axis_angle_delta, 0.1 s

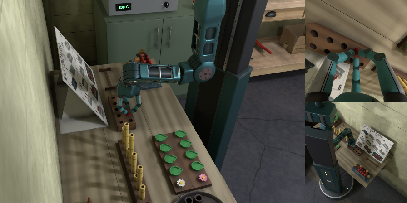R 258 -176 884, 0 0 -100, 52 85 0, 11, tips 0 -13 153, 13 7 153, -12 7 153. Base. Camera 910 544 1741, -57 -51 -64, -70 71 6

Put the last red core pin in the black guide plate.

position: 0.0 0.0 0.0; gripper: 0.0; thumb: 0.0 0.4 -0.2; index: -0.4 -0.2 -0.2; middle: 0.4 -0.2 -0.2
base: 0.0 0.0 0.0
